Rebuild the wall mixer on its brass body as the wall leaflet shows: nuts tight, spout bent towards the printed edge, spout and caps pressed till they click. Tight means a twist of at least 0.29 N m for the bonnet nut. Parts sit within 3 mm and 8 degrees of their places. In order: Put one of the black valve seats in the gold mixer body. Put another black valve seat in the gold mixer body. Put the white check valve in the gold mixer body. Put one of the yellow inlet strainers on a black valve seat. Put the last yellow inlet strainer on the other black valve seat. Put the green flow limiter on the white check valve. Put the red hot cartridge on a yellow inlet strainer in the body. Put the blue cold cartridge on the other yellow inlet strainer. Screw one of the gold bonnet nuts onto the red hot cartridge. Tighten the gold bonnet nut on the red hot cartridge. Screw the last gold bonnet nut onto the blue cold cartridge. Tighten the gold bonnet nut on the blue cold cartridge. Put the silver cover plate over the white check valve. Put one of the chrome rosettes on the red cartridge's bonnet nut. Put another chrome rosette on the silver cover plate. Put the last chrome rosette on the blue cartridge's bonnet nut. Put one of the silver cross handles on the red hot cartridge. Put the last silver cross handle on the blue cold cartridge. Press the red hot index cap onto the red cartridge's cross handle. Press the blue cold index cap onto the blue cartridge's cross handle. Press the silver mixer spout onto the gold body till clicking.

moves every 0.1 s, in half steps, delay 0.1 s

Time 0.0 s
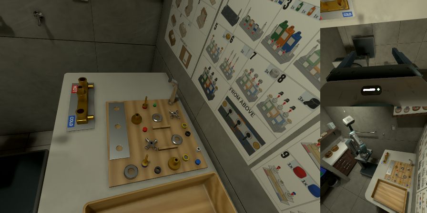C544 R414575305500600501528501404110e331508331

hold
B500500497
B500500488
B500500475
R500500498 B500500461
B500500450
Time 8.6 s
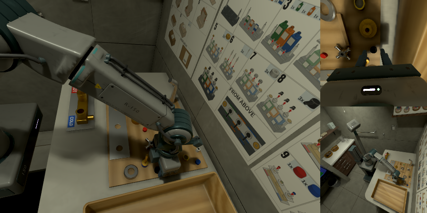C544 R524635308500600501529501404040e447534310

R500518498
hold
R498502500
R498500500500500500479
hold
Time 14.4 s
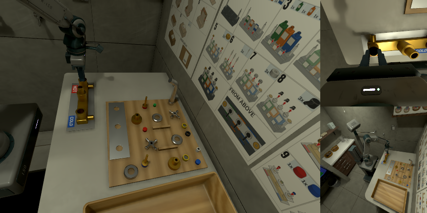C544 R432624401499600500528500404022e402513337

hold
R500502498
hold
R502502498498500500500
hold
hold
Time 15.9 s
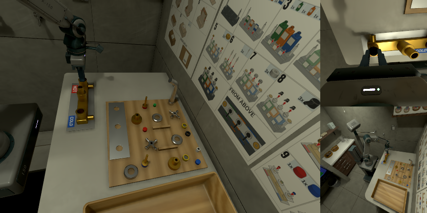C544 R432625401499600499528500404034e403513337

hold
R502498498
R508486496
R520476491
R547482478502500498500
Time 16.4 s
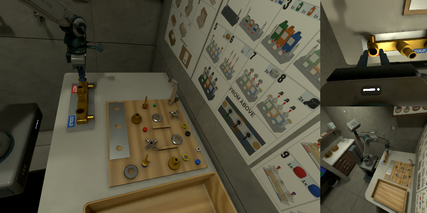C544 R434622400499600499529500404033e402512336

R577496467502498496500
R602504458
R614506452500498496500
R620506449500498496500
R620506449500498494500
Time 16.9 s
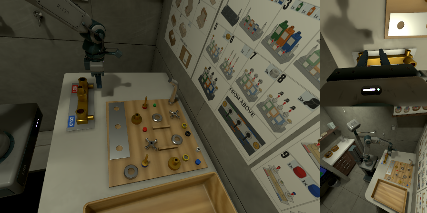C544 R460622389502600501530500405033e410514334

R620506449500498494500
R618506449502498496500
R618506449502498496500
R620506449500498494500
R620506449500496494500e567534485
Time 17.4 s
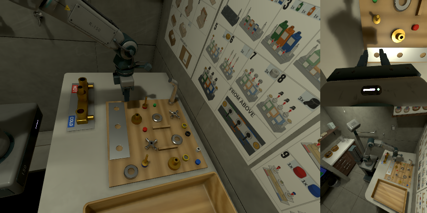C544 R491624376505600502532500405033e425520333

R618506449
R618506449502498496500
R618504451502498494497
R618504451500498494500
R620506451500498494500
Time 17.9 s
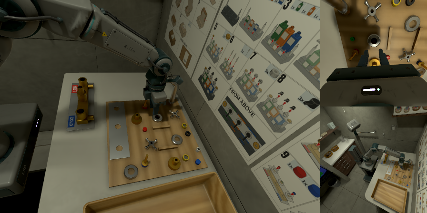C544 R523625363509600503534500406030e443532328

R618508453
R614506452502498496500
R600504458502498496500
R585504465500498494500
R563502476500498496500
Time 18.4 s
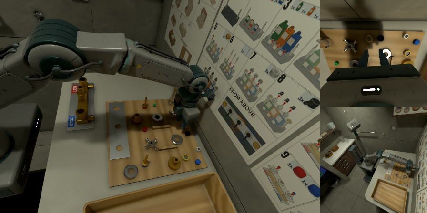C544 R551627352512599505536500407030e461551326

R543502484
R520500491500500498500
R506500496
hold
hold
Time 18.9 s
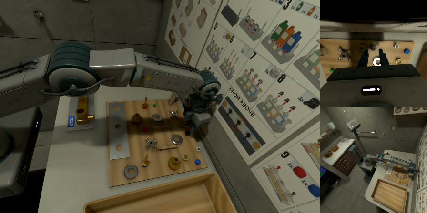C544 R557627349513599505536500407030e464558326

R504518502502500500500
R504536504
R504546502502500502500
R502540500
R500528500
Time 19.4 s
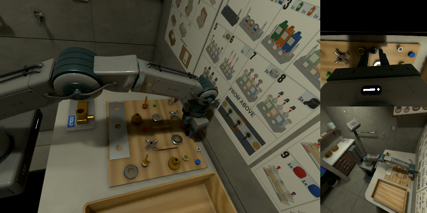C544 R557636350512599506536502407030e466561325

R500518500
R500508500
hold
hold
R500498500500500500489
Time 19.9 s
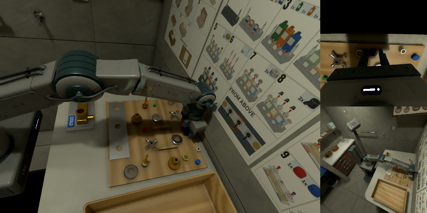C544 R557638350512599506536502407030e466562325

hold
hold
hold
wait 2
R500480500
R496458500
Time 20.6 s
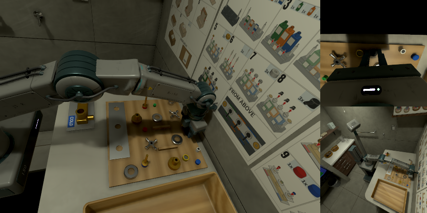C544 R557637350512599506536502407023e466562325

R484434501
R464426501
R430434501500502500500
R396456500
R376478501502502500500
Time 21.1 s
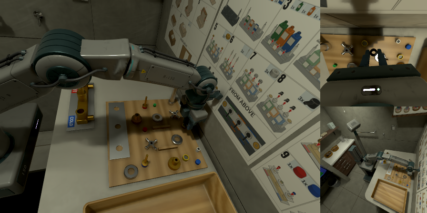C544 R547622350513599506536501407023e454542323

R372492503502504500500
R372498505
R370498505500502502500
R370498505500502502500
R370498505
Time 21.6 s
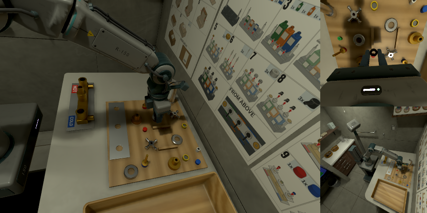C544 R513619351514599507533502406023e428520321

R372500505500504502500
R372500505
R372498505500502502500
R370498505500502502500
R372498505
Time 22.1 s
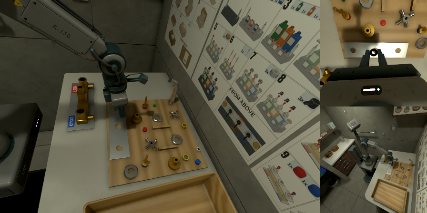C544 R476619352514599506531501405023e402510319

R376498505500502502500
R390498504500502502500
R408498504502502502500
R434498505
R456500504500502502500
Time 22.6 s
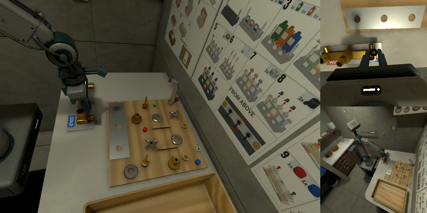C544 R450619352514599506529502404023e379507316

R478500501
R492500500
hold
hold
R502512502498500502500
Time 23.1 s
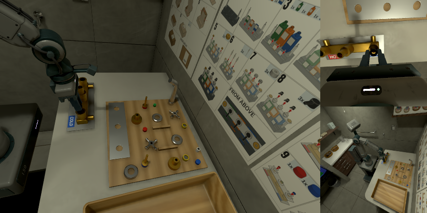C544 R446619353513599505528502404023e376507315

R504524502496500502500
R504526502
R500520500
R498514500
R500510500
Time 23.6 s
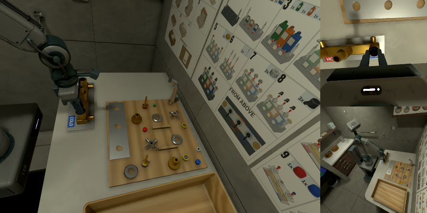C544 R446624353512599504528500404023e382507317

R500506500
hold
hold
R500500500500500500511
hold
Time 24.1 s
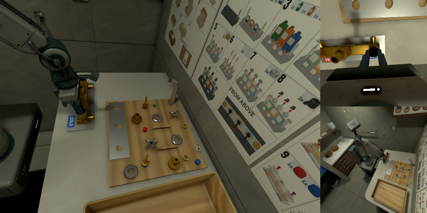C544 R446625353512599504528500404023e383507317

hold
hold
R506492498
R514478497
R534476491
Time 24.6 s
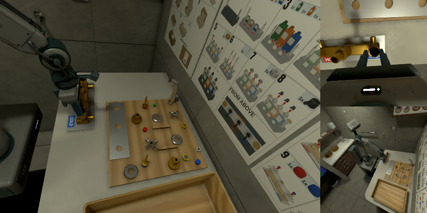C544 R447624353512599504528500404034e382507317

R565488486500500498500
R597502482
R617506477500500498500
R623506473
R625506473500500496500
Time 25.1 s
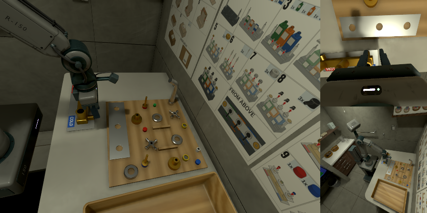C544 R469622349513599504528500404034e400509319

R627506475e596526494
R627506475500500496500e594532490
R627504473500500496500e592536490
R627504475500500496500
R627506475500500496497
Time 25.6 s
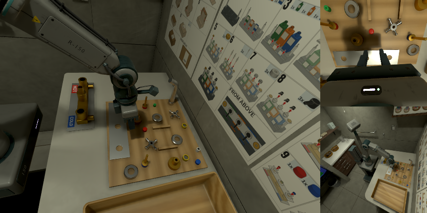C544 R502623342515599505529500404034e425518317

R627506475500500496497
R627504475500500496500
R627504477500500496500
R627506477500500496500
R625506477500500496500
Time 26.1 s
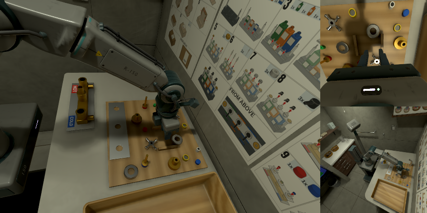C544 R536625336517598505528500404031e448535316

R615504478500500496500
R601504484500500496500
R578502489500500496500
R556502492
R534500495
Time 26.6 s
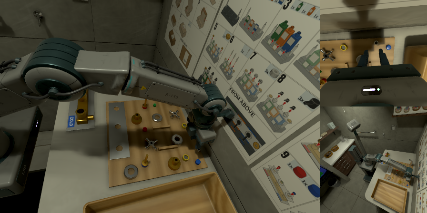C544 R563626331519598506528500404031e465557316

hold
R502500500500500498500
hold
hold
R502516500502500500500
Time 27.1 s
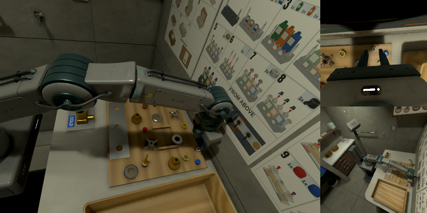C544 R565626331520598506528500404031e466559316

R504534498504500500500
R502544498
R500540500
R500530500
R500518500
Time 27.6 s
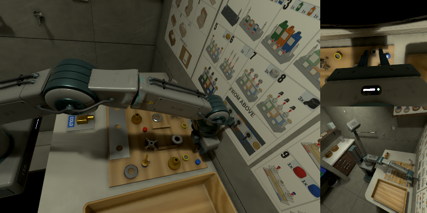C544 R565635331520598507528502404031e467562315

R500508500
hold
hold
R500500500500500500480
hold
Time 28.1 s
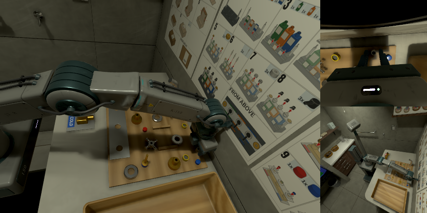C544 R565636331520598507528502404031e467562315

hold
hold
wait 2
R496480500
R488464504
R457462516
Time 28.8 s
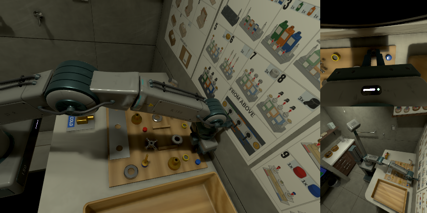C544 R565634331520598507528501404014e466560315

R425474529
R396476538
R384478542
R380478543
R378478545
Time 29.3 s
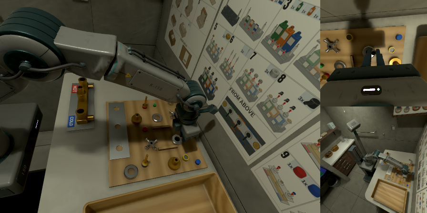C544 R541627339520598507528501404014e447534318

R378478545502500502500
R378478545
R378478545
R378478547
R378478547
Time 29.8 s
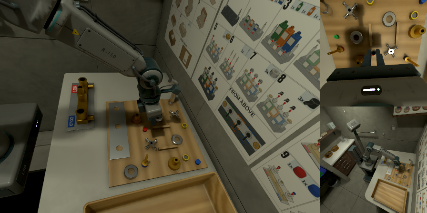C544 R509621351520598508528501404014e423517321

R380478547
R380476547
R378476547
R378478547
R380478547
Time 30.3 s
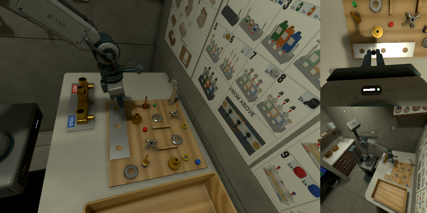C544 R477615363520598507528501404014e399509321

R380478547502500502500
R382478545
R394480540
R413482537
R435486528
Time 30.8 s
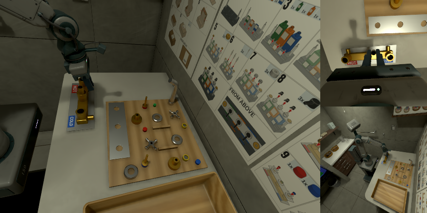C544 R447610374520598507528501404014e379507317

R457490518
R478496509
hold
hold
hold
